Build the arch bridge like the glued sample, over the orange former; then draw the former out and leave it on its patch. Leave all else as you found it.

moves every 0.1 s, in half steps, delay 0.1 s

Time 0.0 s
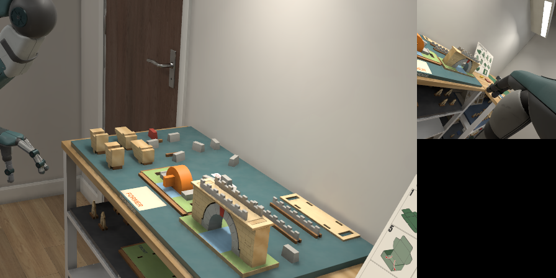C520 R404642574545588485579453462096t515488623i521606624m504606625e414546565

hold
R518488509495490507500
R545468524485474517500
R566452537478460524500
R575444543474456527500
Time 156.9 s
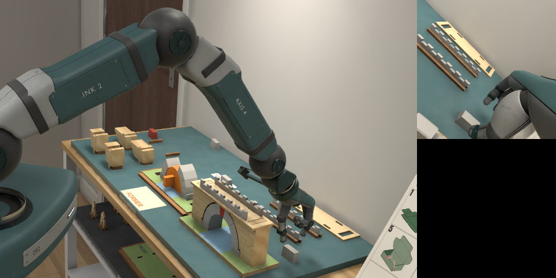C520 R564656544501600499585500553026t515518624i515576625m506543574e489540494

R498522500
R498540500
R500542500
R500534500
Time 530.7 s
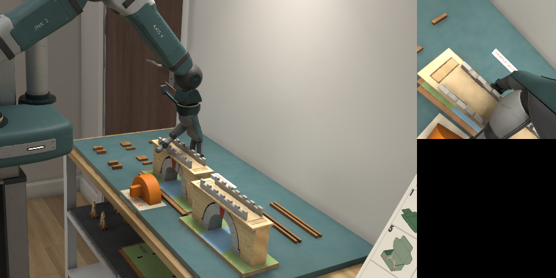C520 R492647624453584473573555542096t515488623i521606624m504606625e442528589

R524496461500498500500
R517498471
R512498477500500500500
R507498482
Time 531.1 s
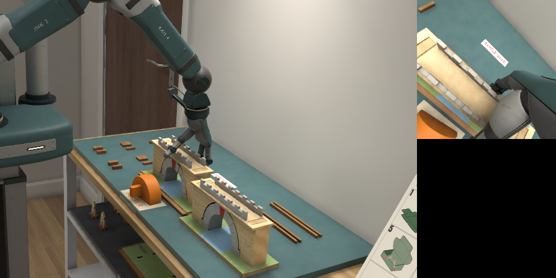C520 R498646615453584472572555542096t515488623i521606624m504606625e444527584

R500498490
R495500495
R495500497
R495500497
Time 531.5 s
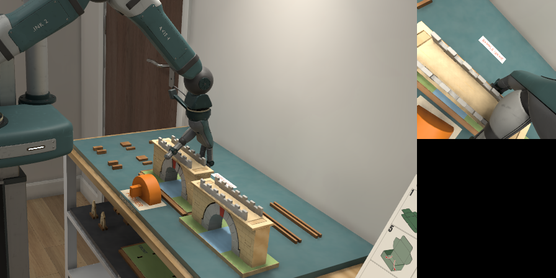C520 R498646612453584472573555542096t515488623i521606624m504606625e445527583

R495500497
R495500497
hold
R498498500
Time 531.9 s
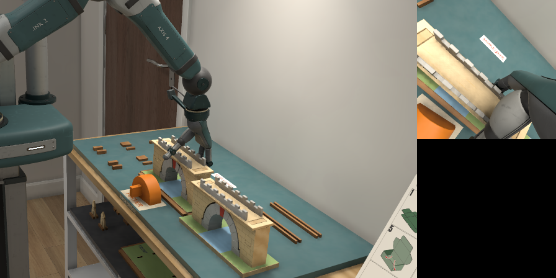C520 R497646611453584472573555542096t515488623i521606624m504606625e444526583

hold
hold
hold
R507498503
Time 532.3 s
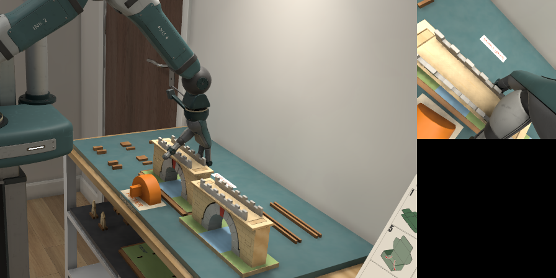C520 R497646611453584472573555542096t515488623i521606624m504606625e444526583

R514492508
R512474508
R507452505
R502426502
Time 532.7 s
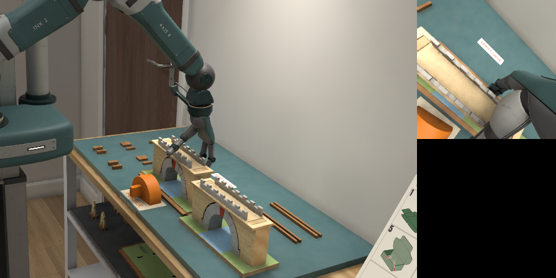C520 R499642613453584472573555542096t515488623i521606624m504606625e444526583

R500408500500498498500
R493408497503496493500
R487420494507492484500
R474454488513482469500
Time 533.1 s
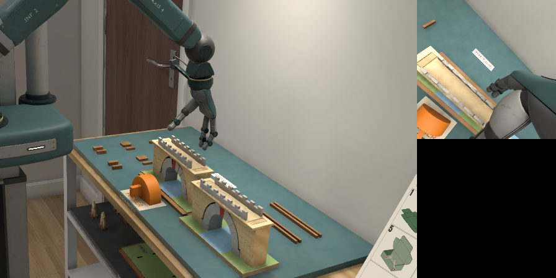C520 R499624613457586473574551544096t515488623i521606624m504606625e437517579

R461486485516476454500
R456504481517474446500
R456512481514474445500
R458516483512474445500
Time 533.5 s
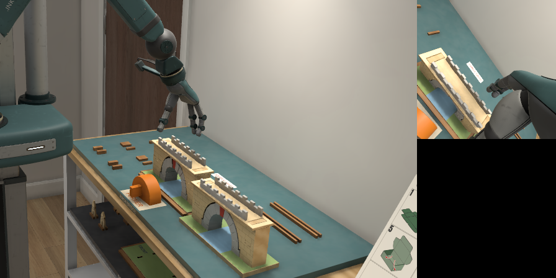C520 R492621610494598479576518562096t515488623i521606624m504606625e421504572

R461518485510476445500
R465518488510482452500
R474516490507486460500
R487512494504492475500
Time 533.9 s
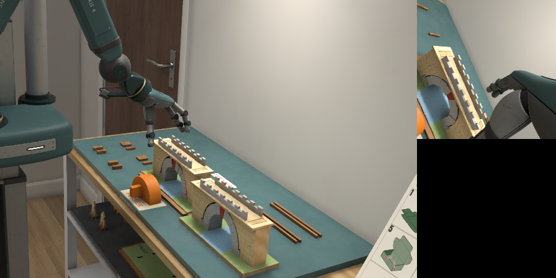C520 R486624607534593488566485574096t515488623i521606624m504606625e415500570

R495506497502496487500
hold
R498500500
hold
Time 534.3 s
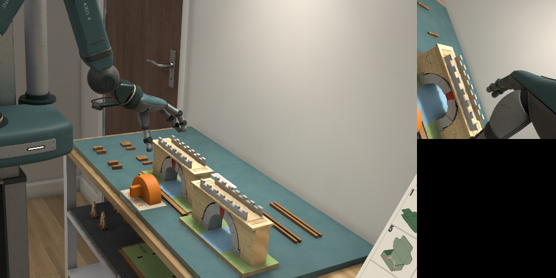C520 R485626606543590491562478575096t515488623i521606624m504606625e417502571

hold
hold
hold
hold
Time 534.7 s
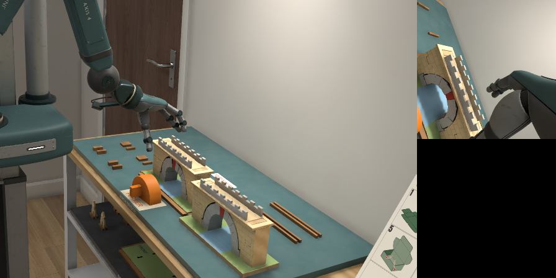C520 R485626606543590491562478575096t515488623i521606624m504606625e417502571

hold
hold
hold
hold
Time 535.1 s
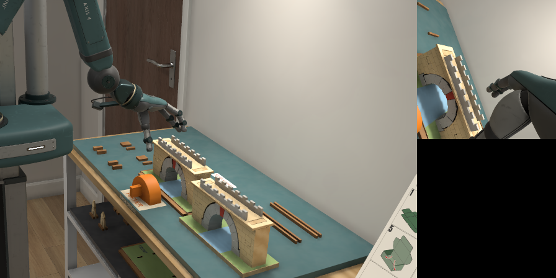C520 R485626606543590491562478575096t515488623i521606624m504606625e417502571

done
